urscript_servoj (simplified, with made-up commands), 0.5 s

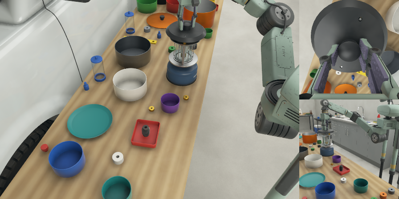R joints 57 115 -73 72 -69 112 -126, 745 -154 293, 0 0 -100, 52 85 0, 42. Torso joints 614. Base. Camera 108 636 847, 52 -47 -71, -67 -74 -1
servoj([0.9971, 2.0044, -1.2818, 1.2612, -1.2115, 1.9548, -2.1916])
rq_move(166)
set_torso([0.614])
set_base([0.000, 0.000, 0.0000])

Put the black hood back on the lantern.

servoj([1.0078, 1.9893, -1.2849, 1.2920, -1.2165, 1.9382, -2.1798])
rq_move(178)
set_base([0.000, 0.000, 0.0002])
